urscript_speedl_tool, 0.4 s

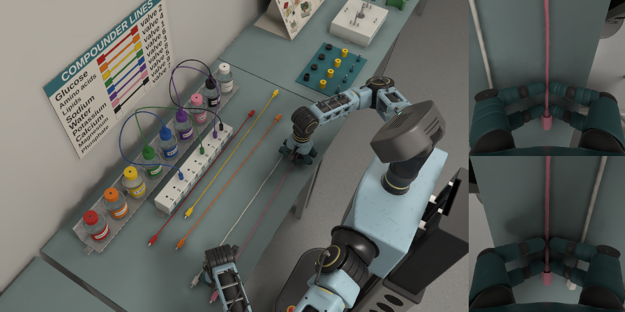R 233 1290 855, 1 100 0, -88 1 48, 4, tips 19 -10 108, 19 11 108, -19 11 108, -19 -11 108. L -27 1289 399, 0 100 0, 87 0 -50, 5, tips 19 10 109, 19 -10 109, -19 -11 109, -19 11 109. Base. Camera 1281, 1 83 56, 100 -1 0

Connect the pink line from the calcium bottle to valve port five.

speedl(in_tool([0.000, 0.000, 0.000, 0.00, 0.00, 0.00]), a=5) # right
rq_move(254) # right
set_thumb([0.000, 0.018, 0.000]) # right
set_index([0.000, -0.016, 0.000]) # right
set_middle([0.000, 0.005, 0.001]) # right
set_ring([0.000, -0.005, 0.001]) # right
speedl(in_tool([0.000, 0.000, 0.000, 0.00, 0.00, 0.00]), a=5) # left
rq_move(255) # left
set_thumb([0.000, -0.020, -0.002]) # left
set_index([0.000, 0.018, -0.002]) # left
set_middle([0.000, -0.001, -0.002]) # left
set_ring([0.000, 0.001, -0.002]) # left
set_base([0.000, 0.000, 0.000])
